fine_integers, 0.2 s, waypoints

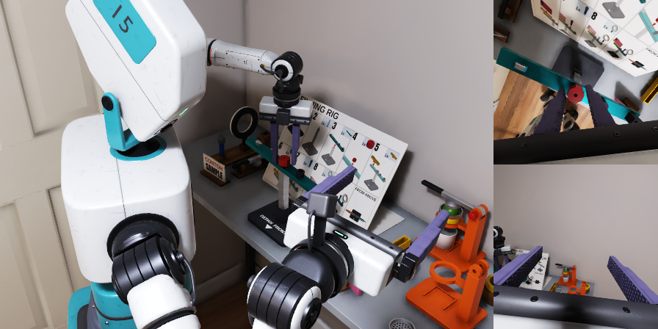R 381 -349 542, 80 59 -7, 58 -81 -11, 128. L 456 293 222, 0 1 -100, 86 -51 -1, 39. Base. Camera 32 -885 976, 22 82 -53, 96 -27 -2
38129,-34862,54159,-19258,-5125,-17308,12800,45628,29293,22184,-27179,-15564,-59,3948,0,0,0

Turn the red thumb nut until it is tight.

38132,-34856,54161,-19258,-5126,-17306,12800,45633,29268,22224,-23008,-21294,-163,3948,2,1,-2
